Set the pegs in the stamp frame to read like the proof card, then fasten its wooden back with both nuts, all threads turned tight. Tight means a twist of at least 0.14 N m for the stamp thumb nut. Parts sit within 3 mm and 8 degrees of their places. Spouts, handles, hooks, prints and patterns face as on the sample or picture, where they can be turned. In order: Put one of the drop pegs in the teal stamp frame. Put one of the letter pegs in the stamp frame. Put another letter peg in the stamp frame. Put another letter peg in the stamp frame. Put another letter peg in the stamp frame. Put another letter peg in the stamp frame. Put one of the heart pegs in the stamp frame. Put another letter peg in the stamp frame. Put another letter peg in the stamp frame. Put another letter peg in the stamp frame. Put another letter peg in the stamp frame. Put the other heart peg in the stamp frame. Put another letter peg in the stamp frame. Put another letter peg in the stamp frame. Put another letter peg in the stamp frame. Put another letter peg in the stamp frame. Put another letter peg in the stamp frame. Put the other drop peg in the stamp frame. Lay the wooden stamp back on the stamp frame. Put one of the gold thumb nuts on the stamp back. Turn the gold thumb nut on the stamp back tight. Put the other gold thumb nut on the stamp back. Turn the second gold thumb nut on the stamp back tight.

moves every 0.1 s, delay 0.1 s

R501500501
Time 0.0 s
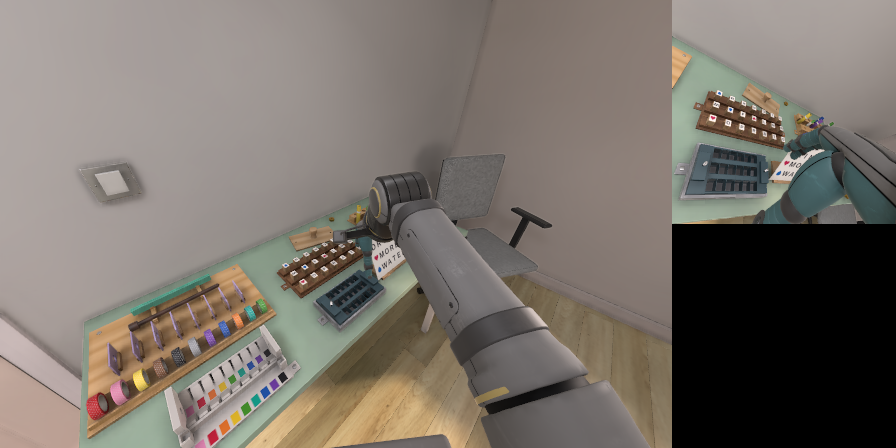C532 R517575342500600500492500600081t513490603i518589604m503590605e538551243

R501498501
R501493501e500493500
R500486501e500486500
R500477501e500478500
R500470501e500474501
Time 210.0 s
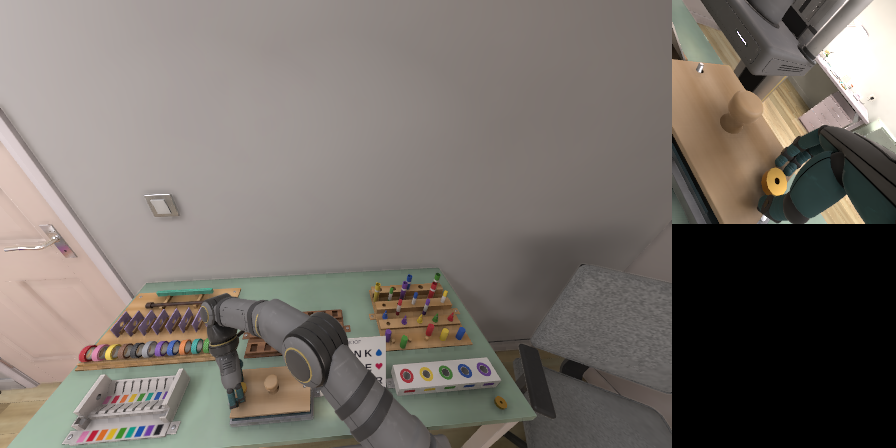C532 R440663316500600500533500405034t512516604i518562606m503562605e492591303

R501500500500505500500t500505500i500494500m500495500
R501499500500508500500t500499500i500494500m500495500
R501499500500515500500t500499500i500494500m500495500
R501499500500524501500i500498500m500495500
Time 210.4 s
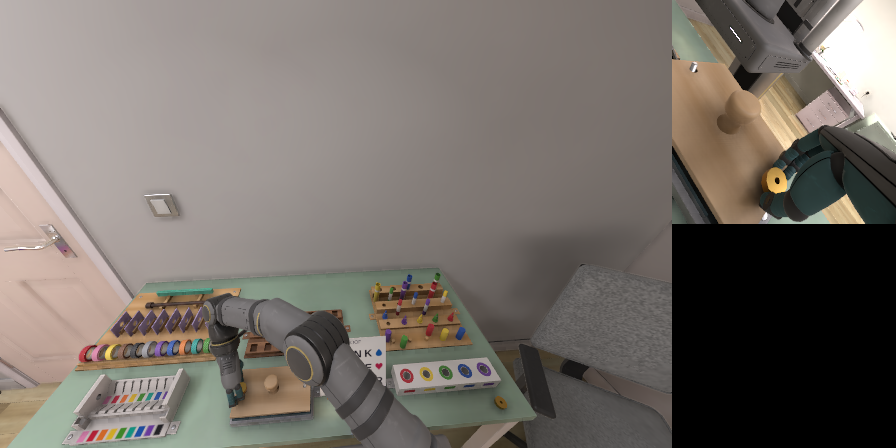C532 R440663316500600500527500404024t512519604i518555606m503555605e493591303

R500499501500540501500i500499499m500495500e520473501
R500499501500556501500m500495500
R500499501499569500500t501503500i500495499m500499500
R501499501499575500500t501509498i500492498m501498498
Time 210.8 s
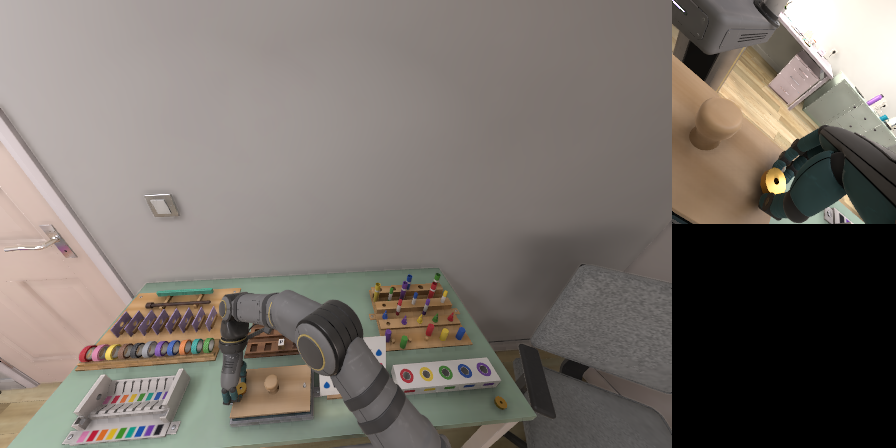C532 R439663316500600500484500401022t512518604i518555605m503551606e498584304

R501499501499577500500t501515497i499489497m501497498
R501499501500577500500t502517496i499489497m500496498
R501499501500576500500m500495498e524463468
R501499501500576500500
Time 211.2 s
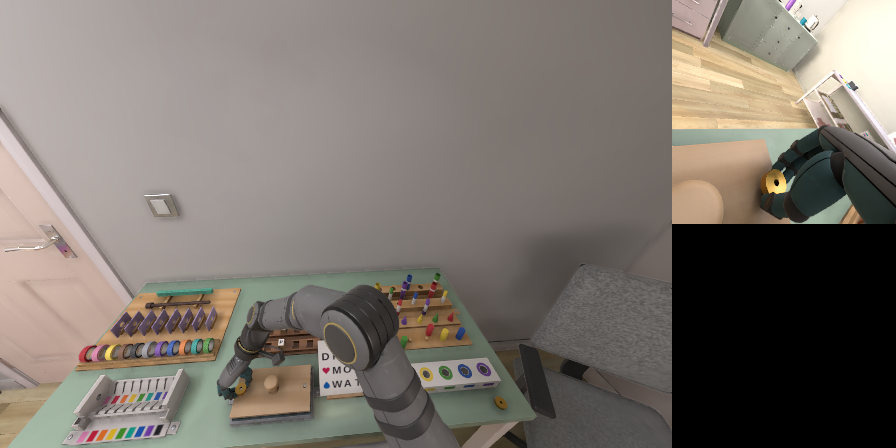C532 R439663316500600500416500445020t511519604i518552605m503551605e509570299

R502499501500576500500
R502499501500577500500
R502499501500577500500e496488470
R502499501500576500500
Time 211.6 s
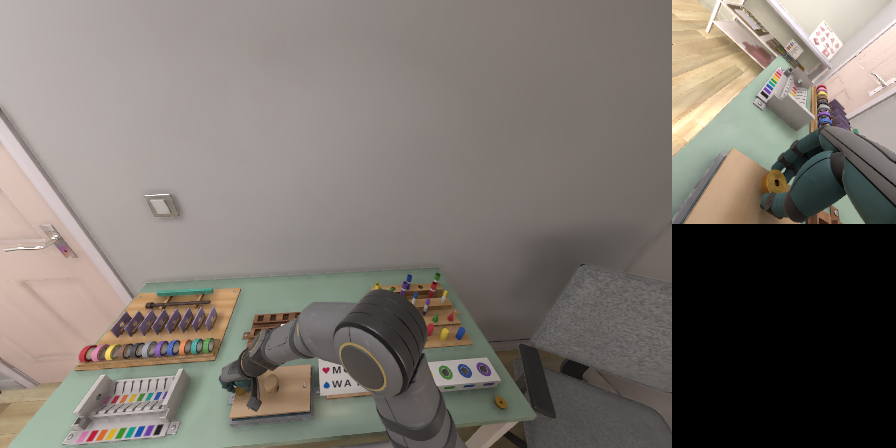C532 R439663317500600500403500526019t511519604i518552606m503551605e514561289

R502499500500576500500
R502500499500576499500
R502500498500576499500
R501500498500576499500
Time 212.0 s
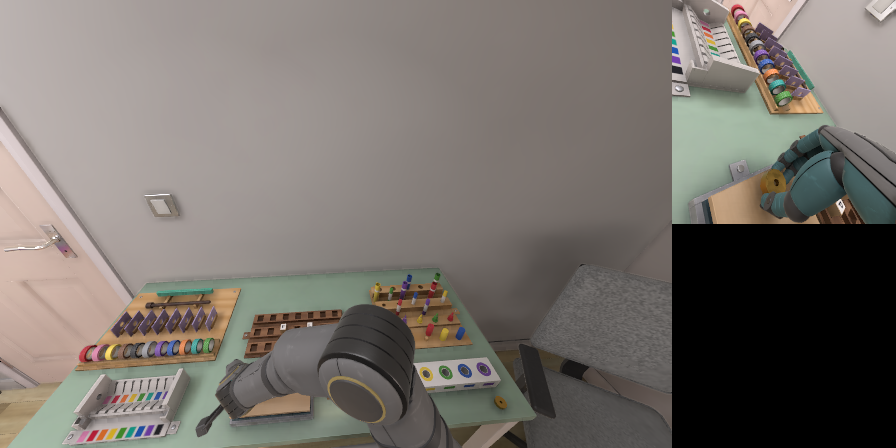C532 R439663318499600500464500593020t511519604i518552606m503550605e507562283

R501500498500576500500
R500499497500576500500t504516496m500496499
R500499497500576500500
R499500498500576499500
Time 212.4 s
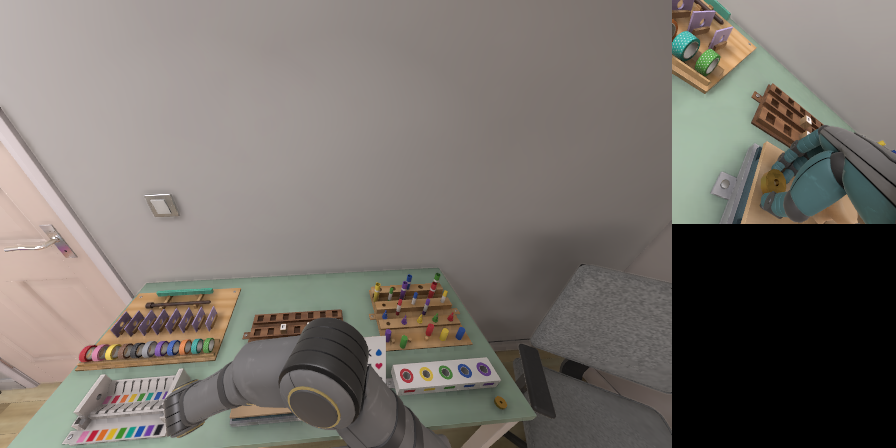C532 R440663317499600500545500589020t512520604i518553606m503551605e495571285

R499500498499576500500e466547511
R499500499499572500500
R499500499500553500500
Ri499488496
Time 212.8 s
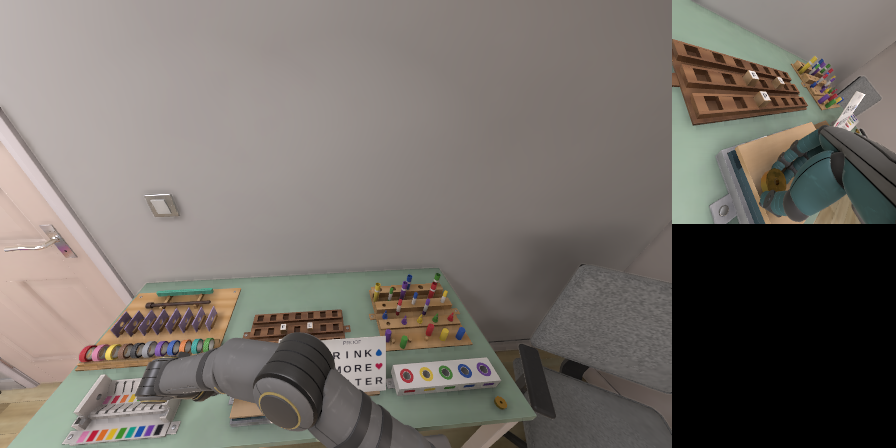C532 R440663317500600500592500539019t513520604i518553606m503551606e488582288

hold
hold
hold
hold
